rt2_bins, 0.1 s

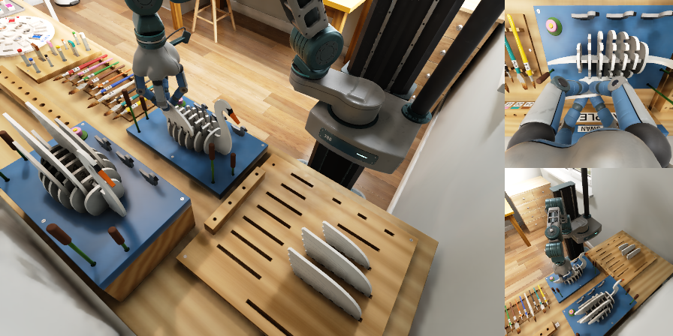R 452 -380 1005, 0 0 -100, 71 70 0, 8, tips 0 -13 156, 13 0 156, 0 14 156, -14 0 156. Base. Camera 802 110 1491, -52 -31 -80, -59 81 7

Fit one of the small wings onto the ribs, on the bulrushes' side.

0 128 128 123 128 128 128 255 128 128 128 128 128 128 128 128 128 128 128 128 128 128 128
